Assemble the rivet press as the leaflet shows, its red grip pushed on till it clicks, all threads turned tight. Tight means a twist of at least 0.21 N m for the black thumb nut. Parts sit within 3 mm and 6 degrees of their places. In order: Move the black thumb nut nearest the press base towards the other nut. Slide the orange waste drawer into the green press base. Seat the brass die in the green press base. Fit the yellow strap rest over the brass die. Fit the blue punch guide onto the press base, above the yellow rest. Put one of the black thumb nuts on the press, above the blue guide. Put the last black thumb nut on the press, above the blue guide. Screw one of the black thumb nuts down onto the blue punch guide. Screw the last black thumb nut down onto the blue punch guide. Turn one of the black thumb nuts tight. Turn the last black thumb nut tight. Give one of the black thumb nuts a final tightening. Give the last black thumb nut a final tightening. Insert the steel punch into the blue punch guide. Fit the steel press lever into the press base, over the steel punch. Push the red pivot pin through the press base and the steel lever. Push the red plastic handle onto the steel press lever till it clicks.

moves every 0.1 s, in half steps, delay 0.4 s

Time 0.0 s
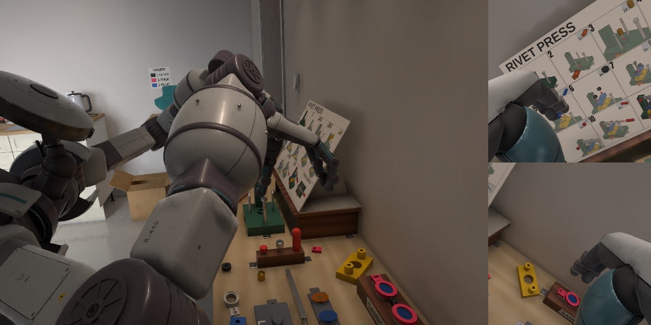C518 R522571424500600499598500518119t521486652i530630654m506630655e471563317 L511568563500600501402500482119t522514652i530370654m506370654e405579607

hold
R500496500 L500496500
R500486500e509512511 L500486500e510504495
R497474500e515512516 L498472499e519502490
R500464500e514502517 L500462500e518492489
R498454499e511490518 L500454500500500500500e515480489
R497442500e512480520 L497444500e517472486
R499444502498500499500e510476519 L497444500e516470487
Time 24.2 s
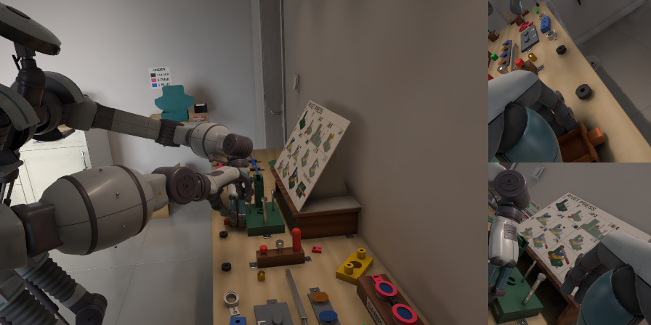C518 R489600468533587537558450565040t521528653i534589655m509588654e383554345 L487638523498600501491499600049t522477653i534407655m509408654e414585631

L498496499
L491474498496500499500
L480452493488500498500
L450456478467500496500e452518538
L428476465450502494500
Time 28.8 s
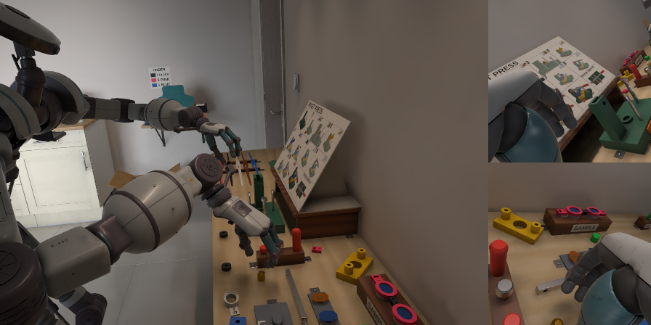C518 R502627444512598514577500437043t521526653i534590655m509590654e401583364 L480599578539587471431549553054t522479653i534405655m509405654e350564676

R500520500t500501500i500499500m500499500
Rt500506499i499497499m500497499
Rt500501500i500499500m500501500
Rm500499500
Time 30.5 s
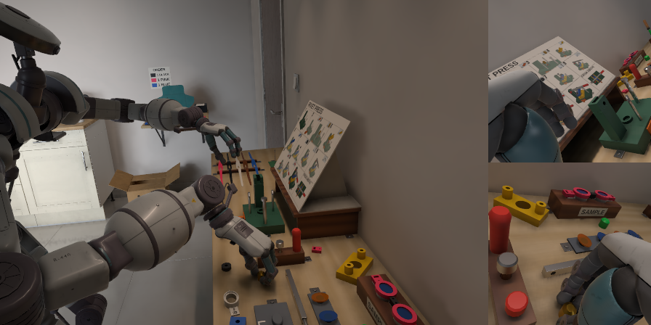C518 R502638444511598515577500437013t521540654i534572656m509574655e400587365 L480599578539587471431549554054t522479653i534405655m509405654e350564676

Rt501514496i499492498m499496498
R500496500
R500472500e507484495
R500442506m500495498
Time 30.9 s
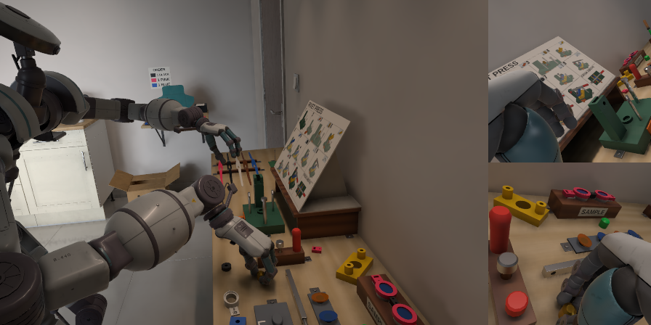C518 R502638444511598515577501437011t521541653i534571655m509573654e400587365 L480599578539587471431549554054t522479653i534405655m509405654e350564676

R502420525
R501414551
R503416574e562498548
R505422586e570500560
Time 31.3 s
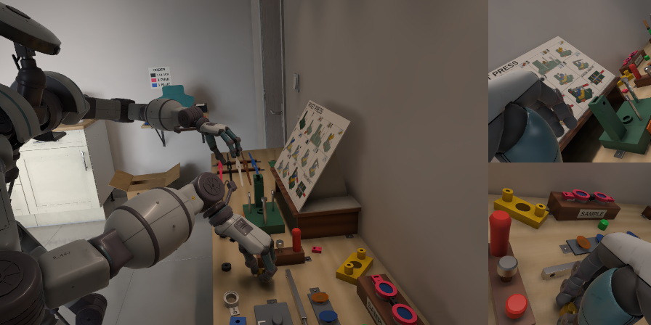C518 R502630445512598515577500436009t521542653i534570655m509573654e401585364 L480599578539587471431549554054t522479653i534405655m509405654e350564676

R506428592e573500568
R504428590e574498574
R504430590500502500500e573494578
R503434592e570490584
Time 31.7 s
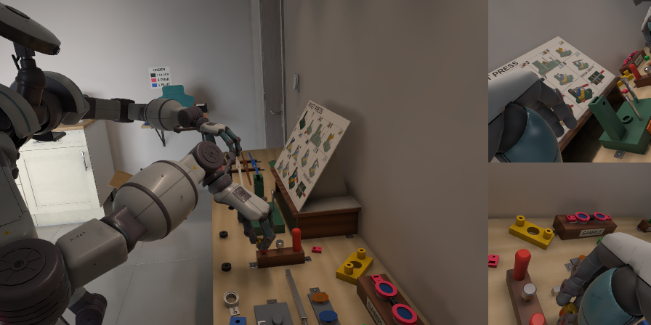C518 R503613460512598515577500436009t521542653i534570655m509573654e412584373 L480599578539587471431549554054t522479653i534405655m509405654e350564676

R505448599e568486587
R504468606e569466580
R504494609e565444571
R506514607e559434566
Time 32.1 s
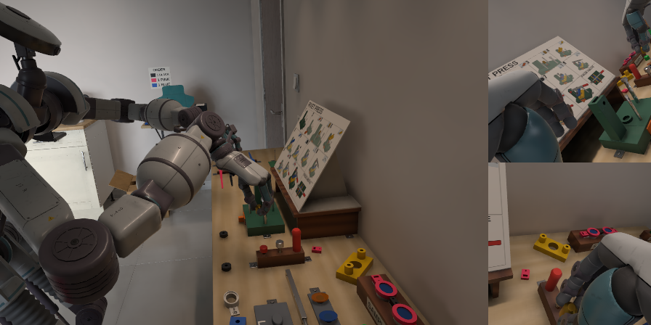C518 R504600477512598515577500436009t521542653i534570655m509573654e428583388 L480599578539587471431549554054t522479653i534405655m509405654e350564676

R507532606500500500500t503511497i498492497e552440568
R507538603e543470579
R505540602e532502585
R503542595e522520585
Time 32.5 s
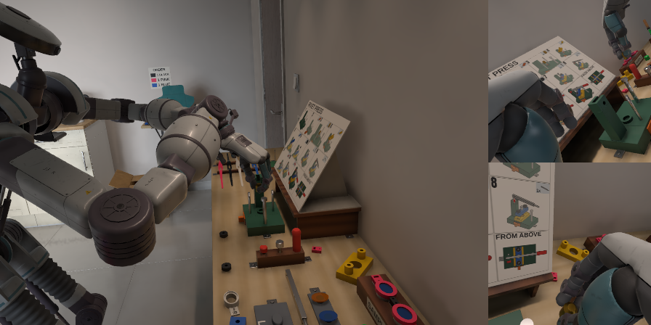C518 R505598499512598514577500436009t521542653i534570655m509573654e441573404 L480599578539587471431549554054t522479653i534405655m509405654e350564676

R502550565e509526557
R501556530e498528527
R500558506e490528505
R501550498e491524498
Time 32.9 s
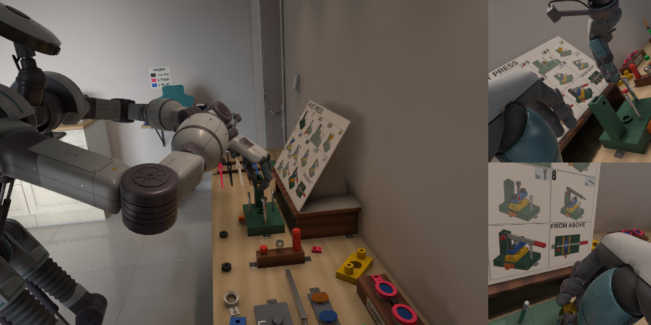C518 R507607521511598514576500436009t521542653i534570655m509572654e449571421 L480599578539587471431549554054t522479653i534405655m509405654e350564676

R500532497
hold
hold
R500498500500502500500
